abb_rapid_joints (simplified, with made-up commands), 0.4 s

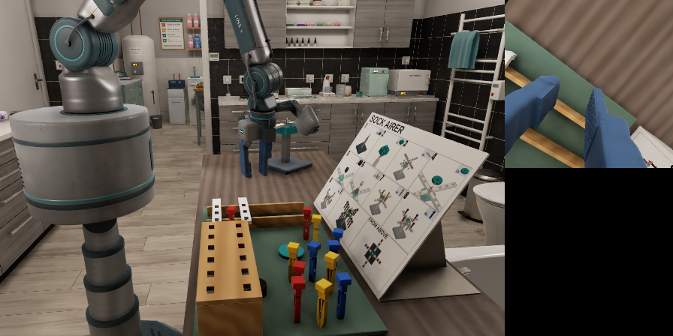R joints 39 45 116 23 23 29, 415 -263 111, 6 15 -99, 100 0 6, 34. Torso joints 337. Base. Camera -20 -1060 413, 43 85 -31, 89 -46 -1
MoveAbsJ [39.0,45.4,116.1,22.6,22.8,29.4], v10, fine, tool0;
g_MoveTo 33.9;
Set_torso [337.5];
Set_base [0.0,0.0,0.0];

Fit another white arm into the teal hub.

MoveAbsJ [49.7,50.0,115.0,24.4,21.5,35.9], v300, fine, tool0;
